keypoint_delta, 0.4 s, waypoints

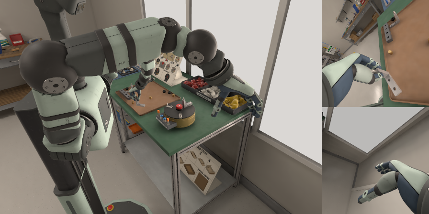R 164 304 427, 0 100 0, 100 0 6, 81, tips 13 -10 103, 18 89 104, 3 89 105, -11 90 102. L -208 667 1148, 1 100 0, 89 -1 -45, 7, tips 13 -29 105, 20 -49 105, 5 -49 105, -8 -35 48. Base. Camera 762, -4 54 84, 100 7 0

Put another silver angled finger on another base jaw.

R500500499501501500501501500 L563448461490500499509500501t501488496i498507498m500505498r500500500 B500500500
